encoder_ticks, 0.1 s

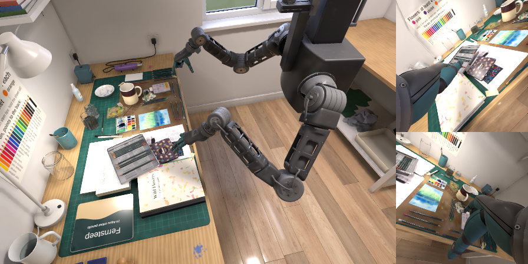R joints 34 27 -11 108 26 -99 18, 588 -280 965, 0 0 -100, 100 0 0, 72, tips 15 -12 123, 15 106 124, 6 44 74, -10 40 66. L joints 20 38 -17 125 28 -93 33, 509 244 908, 0 0 -100, -100 0 0, 18, tips 55 -104 75, 24 -130 110, 4 -144 111, -15 -132 110. Torso joints 369. Base. Camera 451 837 1678, 4 -67 -75, -100 -1 -5
2432,2352,1926,3282,2342,927,2249,72,15,-12,123,15,106,124,6,44,74,-10,40,66,2276,2475,1850,3467,2366,984,2422,18,55,-104,75,24,-130,110,4,-144,111,-15,-132,110,369,0,0,2048

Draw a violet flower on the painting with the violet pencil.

2433,2353,1926,3281,2342,926,2248,72,15,-12,123,16,106,124,6,43,75,-10,40,66,2277,2474,1849,3467,2366,985,2422,18,55,-104,75,24,-131,110,4,-144,111,-15,-132,110,369,61,12,2018
